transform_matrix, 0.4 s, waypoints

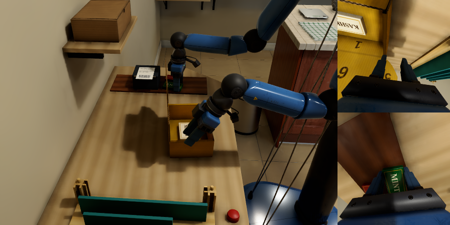R 540 -341 25, 0 0 -100, 40 92 0, 54. L 592 152 119, 55 -7 -83, 12 99 0, 40. Base. Camera 771 907 755, -12 -81 -57, -99 15 0
right matrix: -0.917 0.400 0.000 0.540 0.400 0.917 -0.002 -0.341 -0.001 -0.002 -1.000 0.025; gripper: 0.054
left matrix: -0.823 0.119 0.555 0.592 0.100 0.993 -0.066 0.152 -0.559 0.001 -0.829 0.119; gripper: 0.040
base: 0.000 0.000 0.000

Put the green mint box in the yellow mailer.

right matrix: -0.916 0.400 0.001 0.539 0.400 0.916 -0.002 -0.337 -0.002 -0.002 -1.000 0.046; gripper: 0.051
left matrix: -0.823 0.119 0.555 0.592 0.100 0.993 -0.066 0.152 -0.559 0.001 -0.830 0.119
